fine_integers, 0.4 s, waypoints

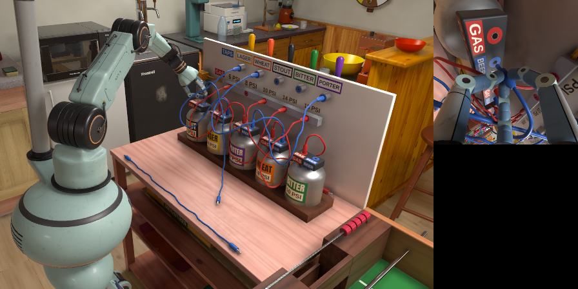R 654 304 251, 54 -31 -78, 68 -38 62, 10, tips 0 -11 144, 13 4 145, -13 4 145. Base. Camera -305 -945 844, 57 67 -47, 78 -63 3
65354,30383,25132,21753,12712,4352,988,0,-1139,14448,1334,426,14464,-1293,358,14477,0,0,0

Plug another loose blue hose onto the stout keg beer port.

65421,30386,24350,21708,12676,4436,0,0,-110,13883,-465,-274,13563,510,-247,13470,32,18,0
